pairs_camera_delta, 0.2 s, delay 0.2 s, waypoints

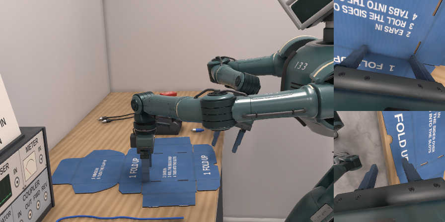R 182 109 1585, -32 93 20, -95 -31 -5, 58. L -59 177 1498, 3 96 28, -2 28 -96, 101. Base. Camera 595, -5 -96 -28

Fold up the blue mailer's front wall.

R: position x=-1 y=+0 z=+0 rotation rx=-0.3 ry=-0.1 rz=+0.1 | L: position x=+9 y=+12 z=+0 rotation rx=-0.9 ry=+0.9 rz=-1.2 | base forward=+0 left=+0 turn_left=+0.0
